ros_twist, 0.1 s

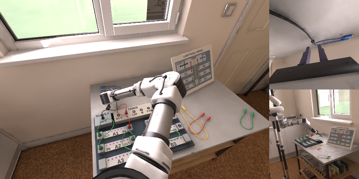R 877 -76 36, 72 -32 -61, 41 91 0, 26. Base. Camera 249 -23 659, 70 -20 -69, -28 -96 0

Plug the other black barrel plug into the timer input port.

twist: {linear: {x: 0.012, y: -0.006, z: -0.020}, angular: {x: 0.05, y: 0.03, z: -0.05}}
gripper: {position: 0.026}
cmd_vel: {linear: {x: 0.000, y: 0.000}, angular: {z: 0.00}}
